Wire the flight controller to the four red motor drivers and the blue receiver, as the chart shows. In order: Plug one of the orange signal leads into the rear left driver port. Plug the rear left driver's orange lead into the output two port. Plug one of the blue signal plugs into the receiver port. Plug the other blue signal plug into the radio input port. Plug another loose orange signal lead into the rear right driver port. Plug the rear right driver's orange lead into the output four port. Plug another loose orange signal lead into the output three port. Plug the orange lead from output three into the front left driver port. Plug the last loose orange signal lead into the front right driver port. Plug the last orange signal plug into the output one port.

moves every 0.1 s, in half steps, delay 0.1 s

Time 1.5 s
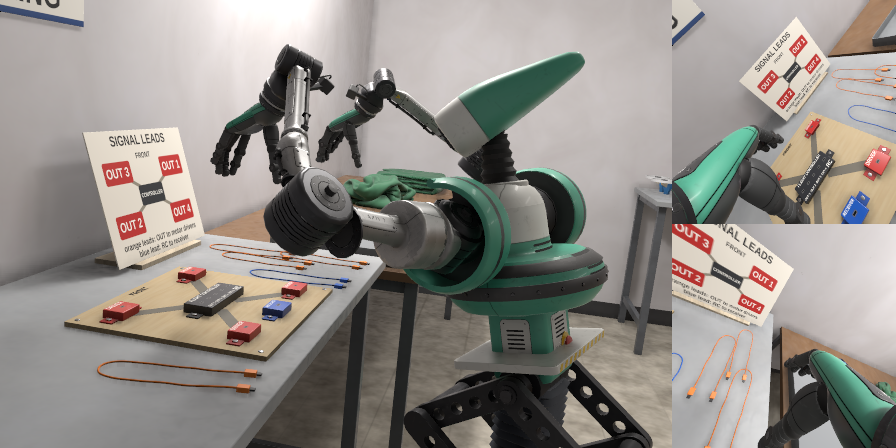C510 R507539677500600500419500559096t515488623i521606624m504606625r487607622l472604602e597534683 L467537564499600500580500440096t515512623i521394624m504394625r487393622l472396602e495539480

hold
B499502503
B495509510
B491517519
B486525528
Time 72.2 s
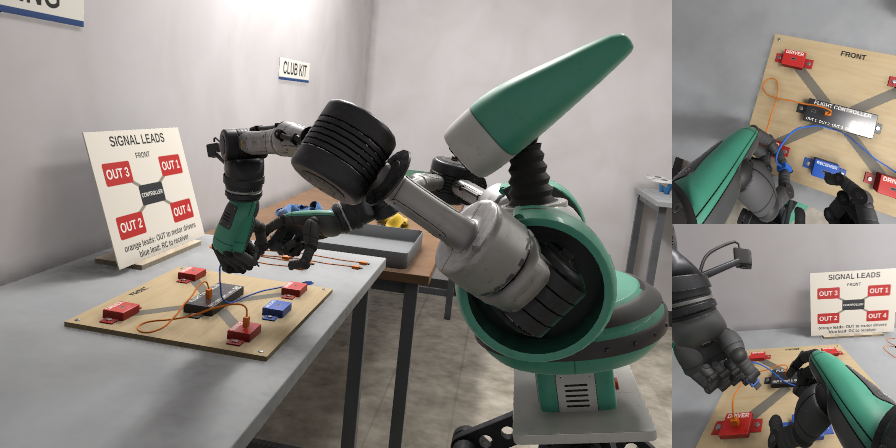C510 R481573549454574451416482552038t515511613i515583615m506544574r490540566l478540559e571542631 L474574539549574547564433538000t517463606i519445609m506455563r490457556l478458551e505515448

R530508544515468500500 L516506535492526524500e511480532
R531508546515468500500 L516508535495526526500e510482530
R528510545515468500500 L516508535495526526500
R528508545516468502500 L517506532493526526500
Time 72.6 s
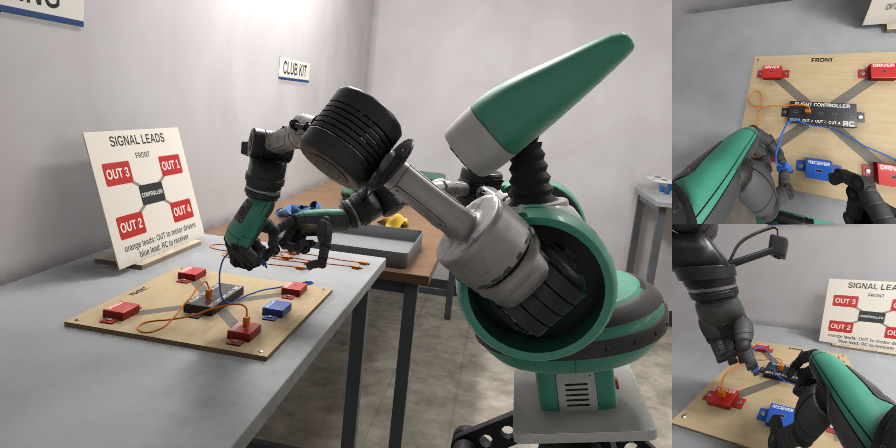C510 R488575558465580451407477529038t515511613i515583615m506544574r490540566l478540559e588545636 L477576546542584534581448527000t517463606i519445609m506455563r490457556l478458551e507511455

R528508545516468502500 L517506532494526524500
R528508545516468502500 L518508534494526524500
R528508543518468502500 L516508535495524526500t504479486i505523481e507496528
R527510541517468500500 L517508532495524526500e501504523
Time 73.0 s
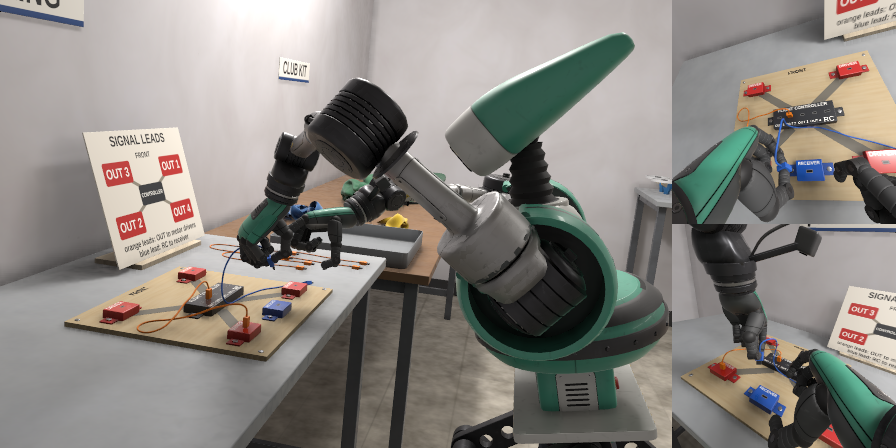C510 R494577568475585453404474504038t515511613i515583615m506544574r490540566l478540559e601549636 L480578552532592523593465512000t517463606i519445609m506455563r490457556l478458551e509509461

R524514534515470500500 L515512526494526524500
R518518525513472501500 L511516522492526524500
R510520515512478502500 L509524512492526524500e501502513
R505516507507484502500 L507530506495526526500e492512501
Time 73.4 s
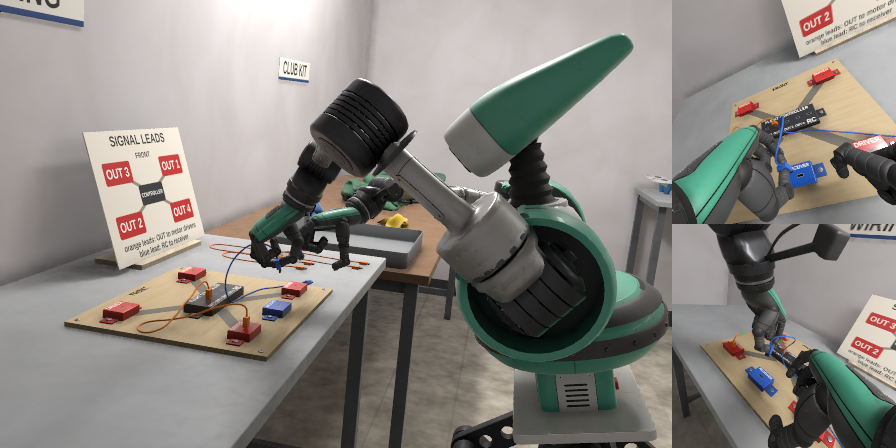C510 R500581576484589458406474480038t515511613i515583615m506544574r490540566l478540559e607552636 L483581558518597514598483494000t517463606i519445609m506455563r490457556l478458551e510509466

R501510502 L503532501496524523500e491512499
R499504498502498499500 L502532499495522521500e492512501
L504524500496518517500e491512499
L504516500498512512500e488516498
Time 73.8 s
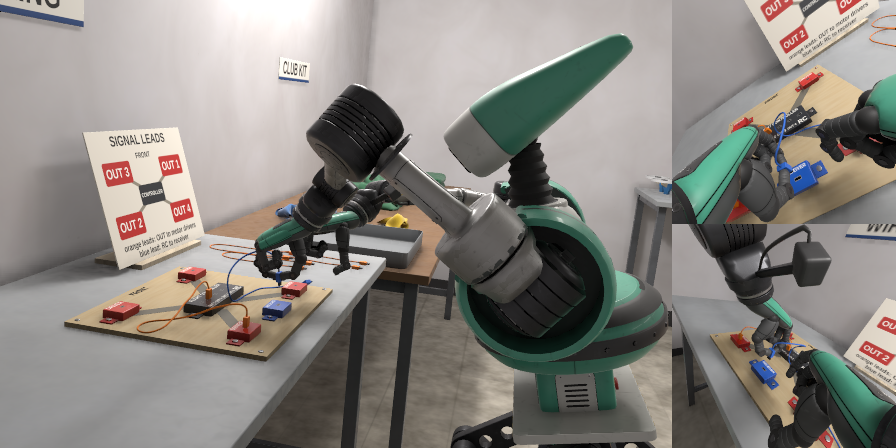C510 R500583577486591460407474473038t515511613i515583615m506544574r490540566l478540559e606552636 L483587558503600508597499477000t517463606i519445609m506455563r490457556l478458551e508511467

hold
hold
hold
hold
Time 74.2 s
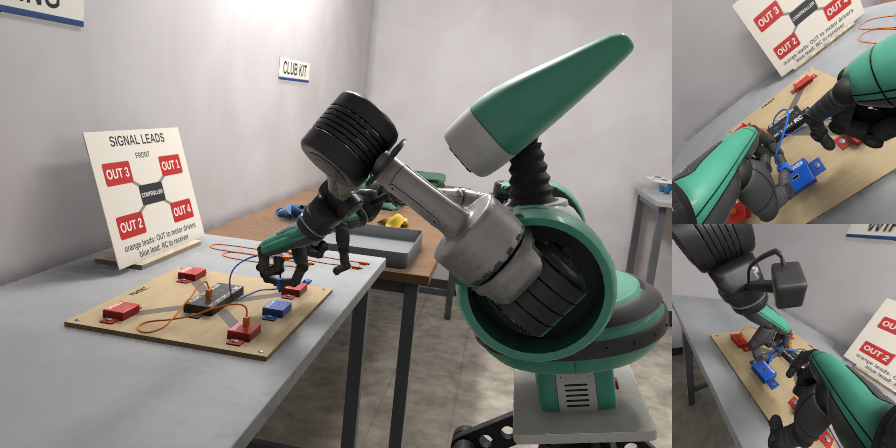C510 R500583577486591460407474473038t515511613i515583615m506544574r490540566l478540559e606552636 L483590558498600507596504471000t517463606i519445609m506455563r490457556l478458551e507513467

Rt505506504i506493504
Rt505524501i505493504
Rt505531500i504493504
Rt503532497i501494503
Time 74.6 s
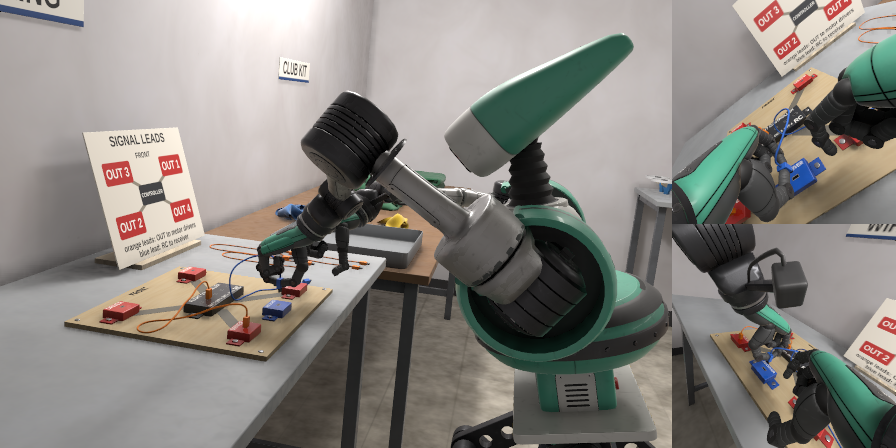C510 R500583577486591460407474473028t518518616i520578618m506544574r490540566l478540559e606552636 L483589558498600507596504472000t517463606i519445609m506455563r490457556l478458551e507513467

Rt504531492i500497503
Rt503531488i500500503
Rt503529484i500504503
Rt503524481i500505502
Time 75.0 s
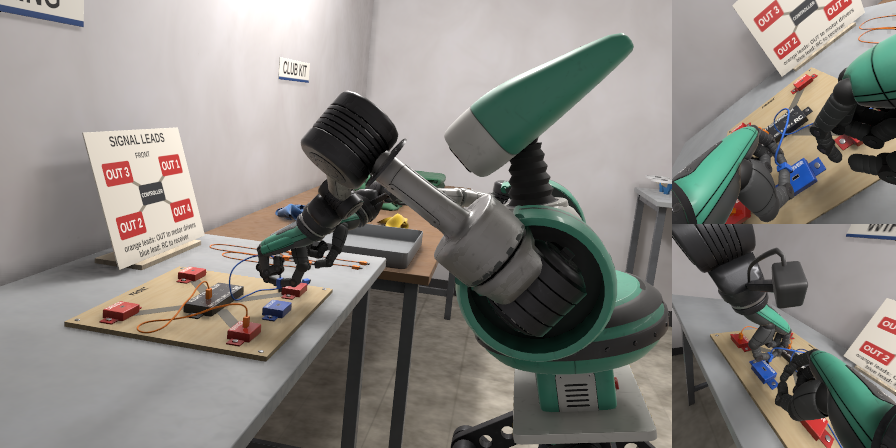C510 R500583577486591460407474473000t523559609i521574622m506544574r490540566l478540559e606552636 L483589558498600507596504472000t517463606i519445609m506455563r490457556l478458551e507513467

Rt503515483i500506502
Ri500505502
Ri500503501
Ri500503501l501499500
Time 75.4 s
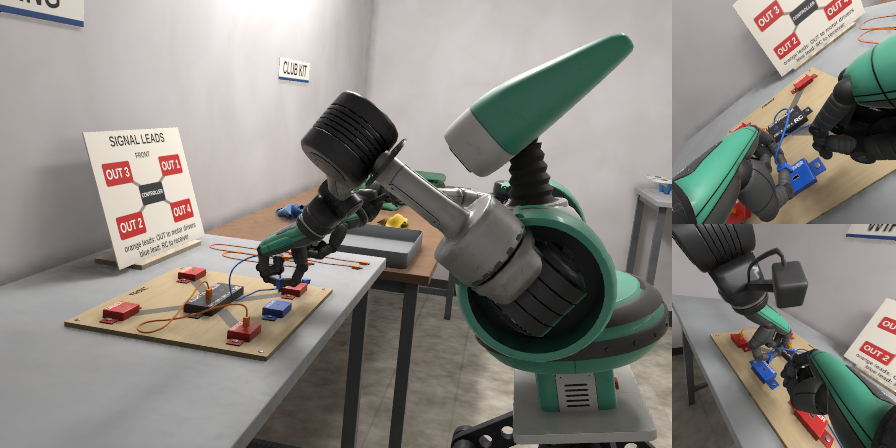C510 R500583577486591460407474473000t525577596i521584625m506545574r490540566l478540559e606552636 L483589558498600507596504472000t517463606i519445609m506455563r490457556l478458551e507513467

Ri500503501 Lt505479486i505523480
hold
Ri499502501
Ri500502501
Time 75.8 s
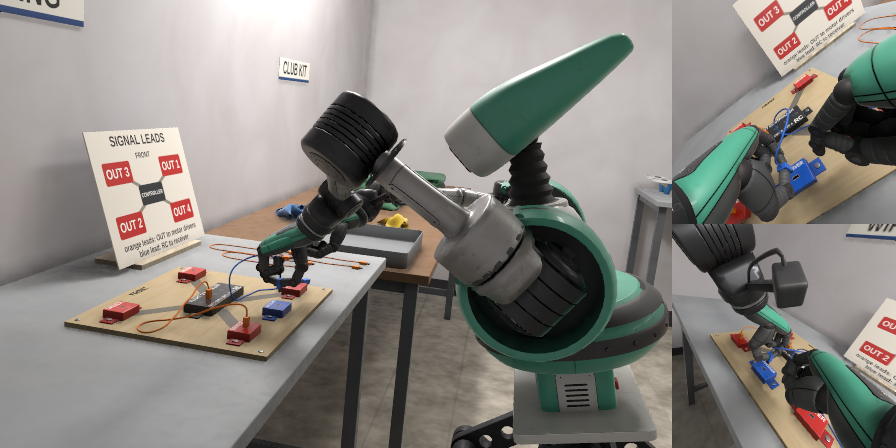C510 R500583577486591460407474473000t526580593i521592626m506544574r490540566l479539560e606552636 L483589558498600507596504472000t517463606i519445609m506455563r490457556l478458551e507513467

Ri500502501
Ri500503500
Ri500504500
Ri500505499
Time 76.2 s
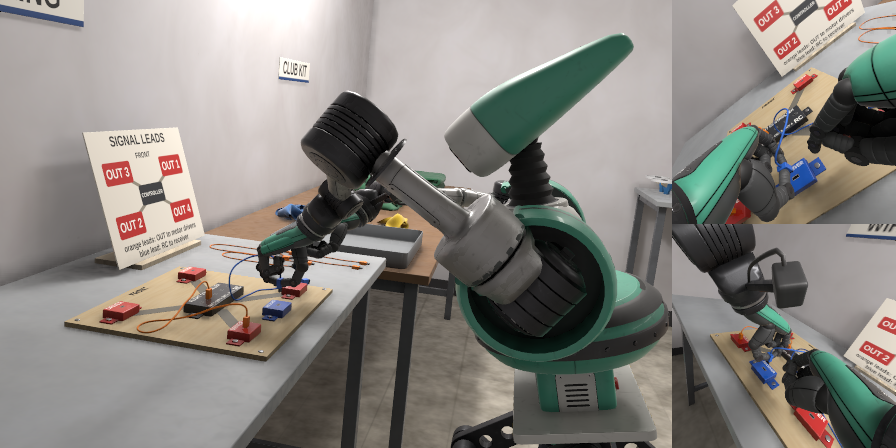C510 R500583577486591460407474473000t526580592i521598626m506544574r490540566l479539559e606552636 L483589558498600507596504472000t517463606i519445609m506455563r490457556l478458551e507513467

Ri500505499
Ri500503499
hold
hold
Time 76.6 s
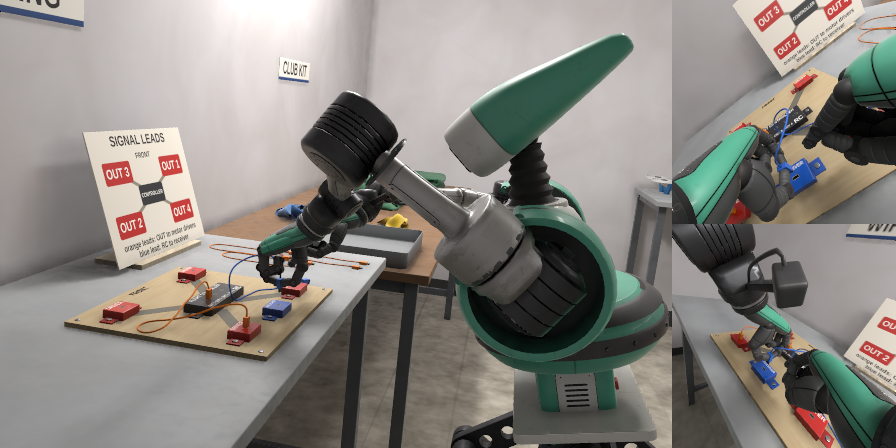C510 R500583577486591460407474473000t526581592i521606624m506544574r490540566l479539559e606552636 L483589558498600507596504472000t517463606i519445609m506455563r490457556l478458551e507513467

R500502494 L499506498500496504500
R497506486 L499514496501490508500e495510509
R493512477 L500520494501488508500e491518510
R490514470 L500524496502488506500e491518510
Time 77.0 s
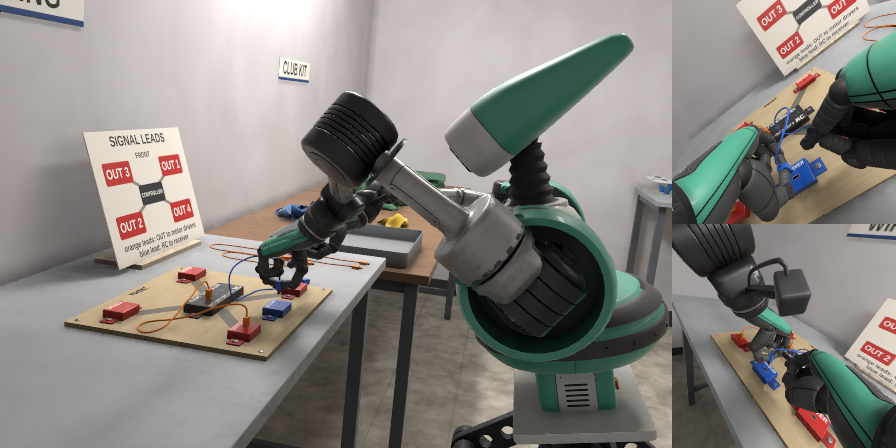C510 R500584575486591460407474473000t526581592i521606624m506544574r490540566l479539559e605551636 L483591558495600507597507475000t517463606i519445609m506455563r490457556l478458551e507514468

R489516468 L501522497501492504500e494514511
R490514470 L502516499
R494516474 L502512499
R496516478 L502510499
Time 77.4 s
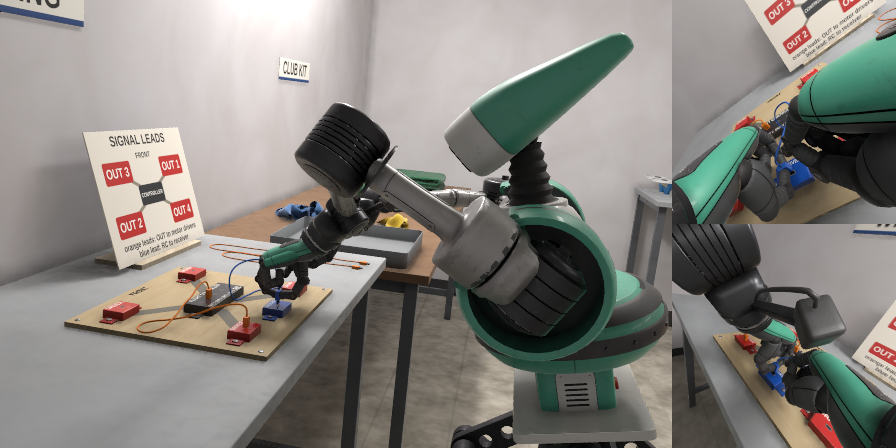C510 R497587569486591460407474473000t526581592i521606624m506544574r490540566l479539559e600550636 L483595557491599508598510481000t517463606i519445609m506455563r490457556l478458551e505517469

R496516484 L500508500
R496516489 L500508500
R497516493
R500516496
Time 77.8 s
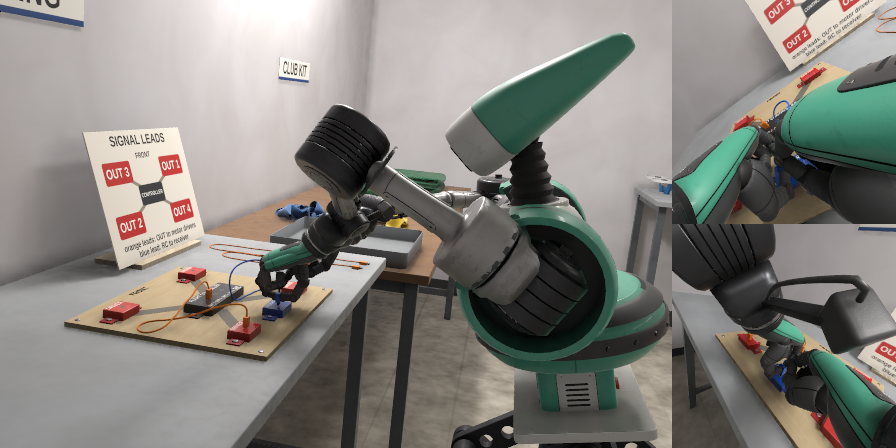C510 R497590565486591460407474473000t526581592i521606624m506544574r490540566l479539559e597550636 L483596557491599508598510481000t517464606i519445609m506455563r490457556l478458551e505517470

R501516497
R502518499
R502522499i500497501 L501506502
R504524499i500495502
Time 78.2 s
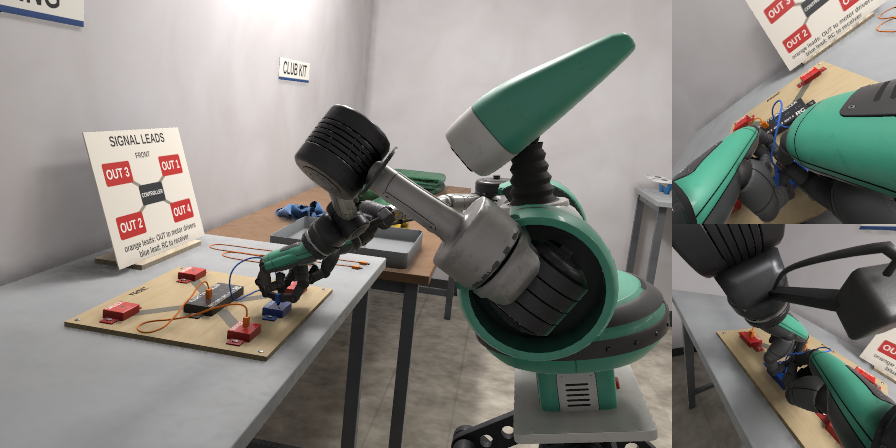C510 R497593565485590460408473473000t526581592i521608623m506544574r490540566l479539559e597551636 L483596557491599508598510481000t517464606i519445609m506455563r490457556l478458551e505517470

R504528499i499491503
R503530497i499490503
R503528497i498485504
R503530497t500502497i497484505 Lt503477484i505523481
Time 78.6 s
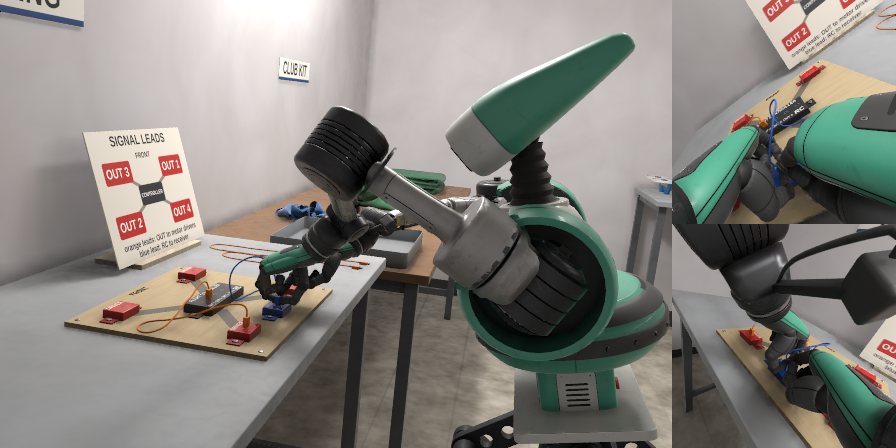C510 R497595565483590459408470474000t526582590i522611622m506544574r490540566l479539559e598551636 L483597557491599507598510481000t518464606i519445609m506455563r490457556l478458551e505518470

Ri497488504 L501496502
Ri496492503
Ri495492503
hold
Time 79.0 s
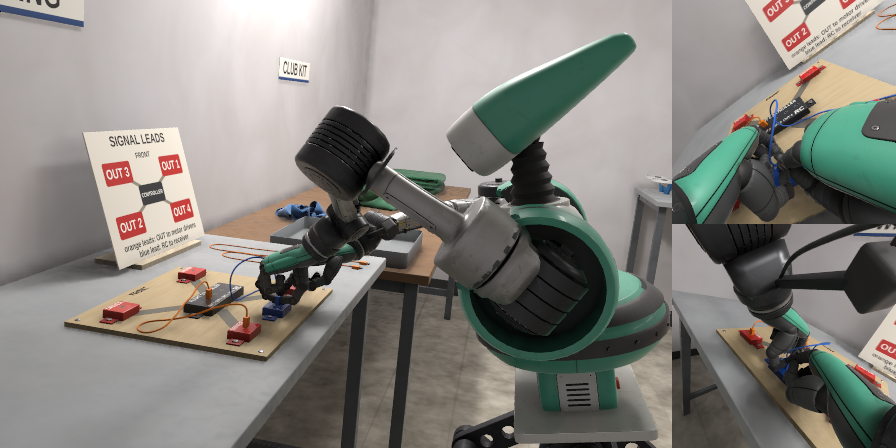C510 R497596565481589459409469474000t526583589i522614621m506544574r490540566l479539559e599552636 L483597557491599507598510481000t517463607i519445609m506455563r490457556l478458551e505518470

hold
hold
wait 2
R498522494e480508499
Re483516500
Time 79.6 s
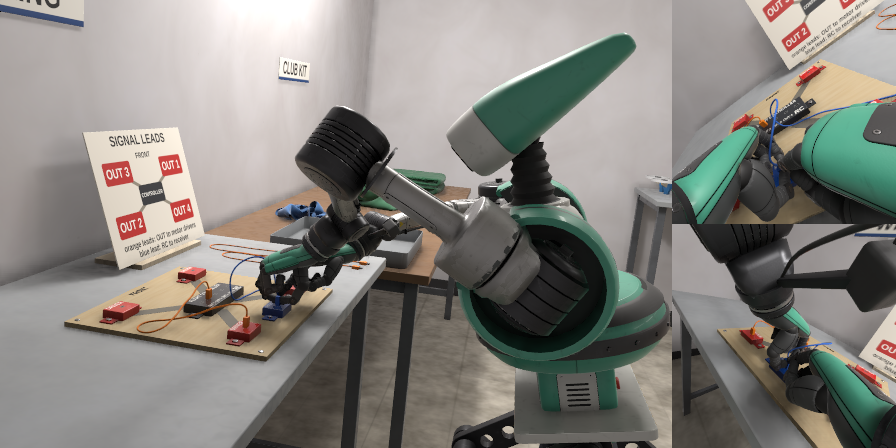C510 R498597565481589459409468474000t526583589i521615620m506544574r490540566l479539559e599552636 L483597557491599507598510481000t517463607i519445610m506455563r490457556l478458551e505518470

hold
Re483512500
Re482520498
hold
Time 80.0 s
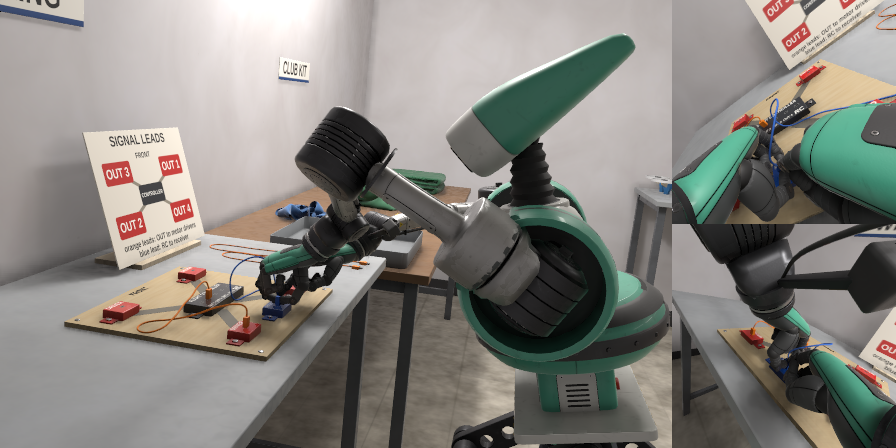C510 R498597565481589459409468474000t526583589i520614620m506544574r490540566l479539559e599554636 L483597557491599507598510481000t517463607i519445610m506455563r490457556l478458551e505518470

Re485522500 Lt504477483i506524480
hold
R499522496503498486500e485524500
Re484528498
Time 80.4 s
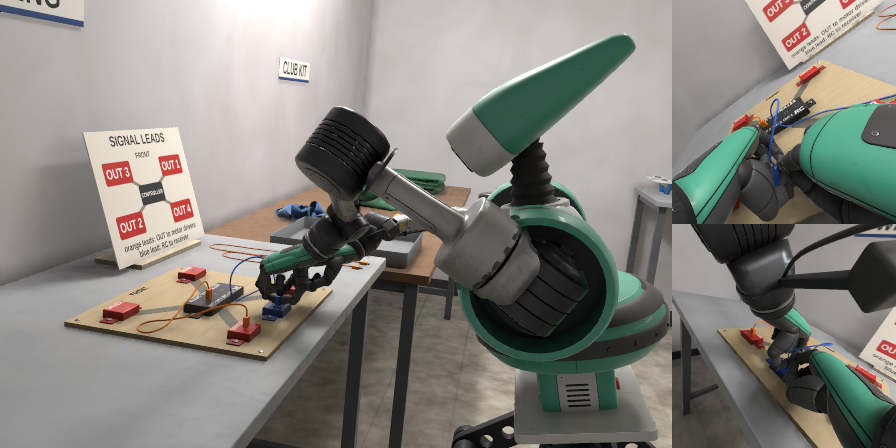C510 R498597565481589459409468474000t526583589i520615620m506544574r490540566l479539559e599557636 L483597557491599507598510481000t517463607i519445610m506455563r490457556l478458551e505518470

hold
Re486530497
Re486538497
R499522496e488540496
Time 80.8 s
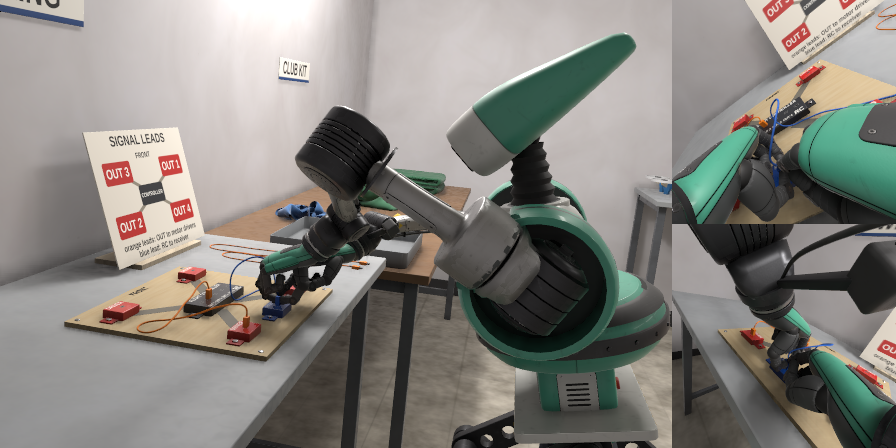C510 R498597564482589459409469473000t526583589i520614620m506544574r490540566l479539559e599560636 L483597558491599507598510481000t517463607i519445610m506455563r490457556l478458551e505518470

Re487544494
R499522496504500488500e488548492
Re489556489
Re488562485
